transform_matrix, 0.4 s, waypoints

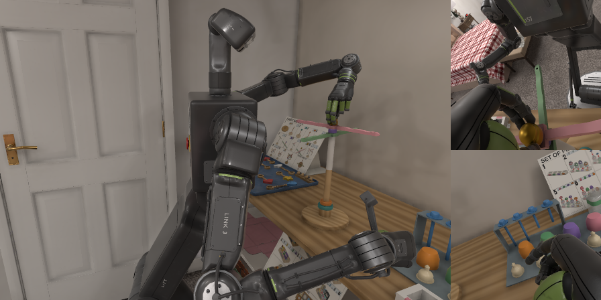R 398 -255 971, 19 85 -49, 98 -19 4, 47, tips 15 4 125, 16 89 126, 6 43 74, -10 40 66, -21 39 60. L 459 159 1199, -1 -1 -100, 68 74 -1, 23, tips 15 -28 124, 24 -66 125, 6 -66 125, -10 -43 56, -22 -42 51. Base. Camera -79 -857 1383, 13 95 -27, 99 -14 0
right matrix: 0.063 0.980 0.187 0.398 0.490 -0.193 0.850 -0.255 0.870 0.038 -0.492 0.971; gripper: 0.047; thumb: 0.015 0.004 0.125; index: 0.016 0.089 0.126; middle: 0.006 0.043 0.074; ring: -0.010 0.040 0.066; little: -0.021 0.039 0.060
left matrix: -0.737 0.676 -0.006 0.459 0.676 0.737 -0.006 0.159 0.000 -0.008 -1.000 1.199; gripper: 0.023; thumb: 0.015 -0.028 0.124; index: 0.024 -0.066 0.125; middle: 0.006 -0.066 0.125; ring: -0.010 -0.043 0.056; little: -0.022 -0.042 0.051
base: 0.000 0.000 0.000

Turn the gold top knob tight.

right matrix: 0.061 0.980 0.188 0.397 0.490 -0.193 0.850 -0.255 0.870 0.040 -0.492 0.971; thumb: 0.016 0.004 0.125; index: 0.015 0.089 0.126; ring: -0.010 0.040 0.065
left matrix: -0.738 0.675 -0.004 0.459 0.675 0.738 -0.002 0.160 0.001 -0.004 -1.000 1.200; gripper: 0.035; thumb: 0.014 -0.020 0.124; index: 0.024 -0.073 0.125; middle: 0.006 -0.073 0.125; little: -0.021 -0.041 0.052
